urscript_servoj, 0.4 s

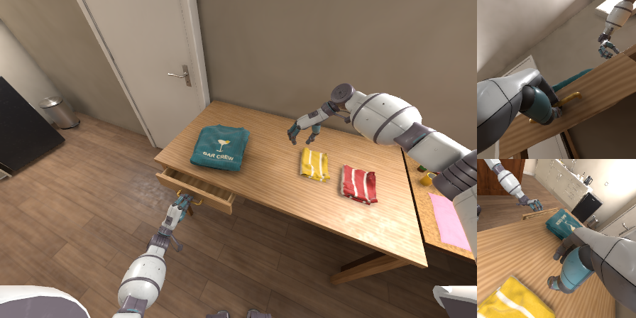R joints 68 47 -64 70 105 -74 -73, 733 -306 967, 0 0 -100, 6 100 0, 44, tips 22 25 153, 30 90 154, 6 90 154. L joints 0 13 2 66 -20 61 32, 555 258 717, 88 -40 -25, -23 11 -97, 0, tips 21 -49 152, 28 -62 153, 7 -59 151. Torso joints 569. Base. Head 0 49. Camera 107 0 1546, 66 0 -75, 0 -100 0
servoj([1.1845, 0.8118, -1.1188, 1.2211, 1.8408, -1.2952, -1.2685]) # right
rq_move(160) # right
set_thumb([0.022, 0.025, 0.153]) # right
set_index([0.030, 0.090, 0.154]) # right
set_middle([0.006, 0.090, 0.154]) # right
servoj([-0.0079, 0.2230, 0.0340, 1.1522, -0.3445, 1.0645, 0.5579]) # left
rq_move(255) # left
set_thumb([0.021, -0.049, 0.152]) # left
set_index([0.028, -0.062, 0.153]) # left
set_middle([0.007, -0.059, 0.151]) # left
set_torso([0.569])
set_base([0.000, 0.000, 0.0000])
set_head([0.0009, 0.8484])

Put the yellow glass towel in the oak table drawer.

servoj([1.1834, 0.8168, -1.1184, 1.2307, 1.8401, -1.2929, -1.2643]) # right
servoj([-0.1079, 0.2520, 0.0600, 1.2262, -0.3208, 1.0879, 0.5676]) # left
rq_move(254) # left
set_thumb([0.025, -0.077, 0.140]) # left
set_index([0.029, -0.047, 0.146]) # left
set_middle([0.007, -0.057, 0.150]) # left
